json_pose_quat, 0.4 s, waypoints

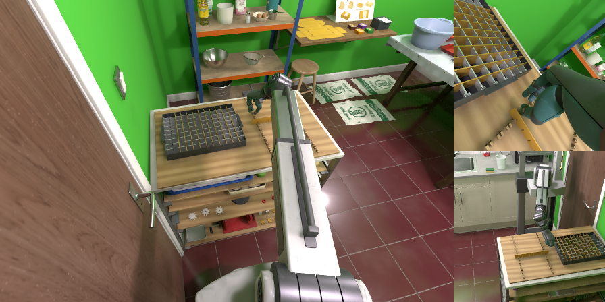R 821 -107 986, 1 0 -100, 88 48 1, 12, tips 15 34 122, 24 61 123, 6 61 123, -8 32 78, -18 32 70. Base. Head -10 50. Camera 30 158 1673, 63 -11 -77, -17 -99 0
{"arm": {"position": [0.821, -0.107, 0.986], "rotation": [0.002, 0.509, 0.861, 0.002], "gripper": 0.012, "thumb": [0.015, 0.034, 0.122], "index": [0.024, 0.061, 0.123], "middle": [0.006, 0.061, 0.123], "ring": [-0.008, 0.032, 0.078], "little": [-0.018, 0.032, 0.070]}, "base": [0.000, 0.000, 0.000], "head": [-0.170, 0.878]}

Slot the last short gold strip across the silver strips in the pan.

{"arm": {"position": [0.830, -0.234, 0.976], "rotation": [0.003, 0.675, 0.738, -0.002], "gripper": 0.013, "thumb": [0.015, 0.035, 0.122], "ring": [-0.008, 0.031, 0.077]}}
